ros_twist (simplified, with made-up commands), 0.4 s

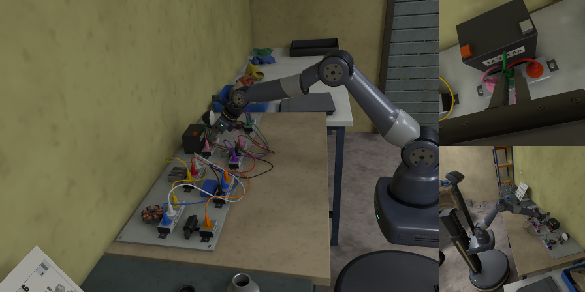R 777 -121 61, 63 -5 -77, -8 -100 -1, 12. Base. Camera 372 1089 684, 26 -85 -46, -96 -24 -11

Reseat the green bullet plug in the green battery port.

twist: {linear: {x: 0.007, y: -0.003, z: -0.005}, angular: {x: 0.59, y: -0.06, z: 0.00}}
gripper: {position: 0.000}
cmd_vel: {linear: {x: 0.000, y: 0.000}, angular: {z: 0.000}}
